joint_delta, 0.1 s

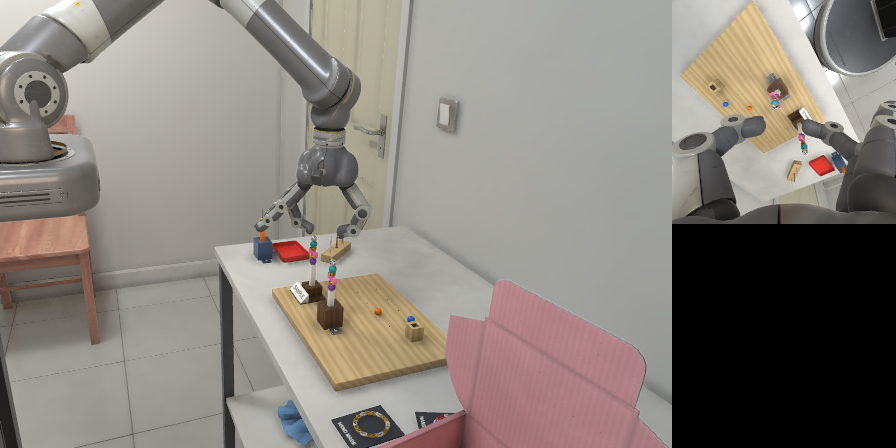R joints -32 51 -61 111 39 64 145, 556 -121 222, 1 0 -100, -78 63 -1, 45, tips 0 -35 159, 30 122 160, 0 33 160, -30 125 157. Torso joints 853. Base. Camera 148 -997 602, 41 84 -35, 90 -42 5

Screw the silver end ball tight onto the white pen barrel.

R466463469536471506504501t500500499i500503497m500501500r500500500 B500500500
